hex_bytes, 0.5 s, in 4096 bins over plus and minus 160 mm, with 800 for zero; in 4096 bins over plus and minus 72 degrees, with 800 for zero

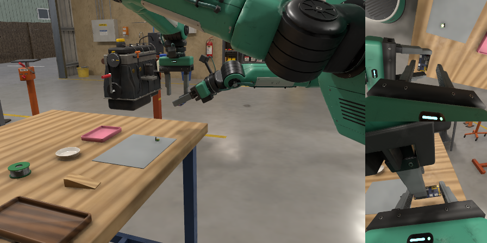R -16 235 1028, -85 46 28, 30 -2 95, 64. L -23 203 1022, 1 100 -1, -96 1 29, 52. Camera 354, -1 29 96, 100 2 0

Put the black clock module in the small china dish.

800801800800800800827862802898800800800CD9
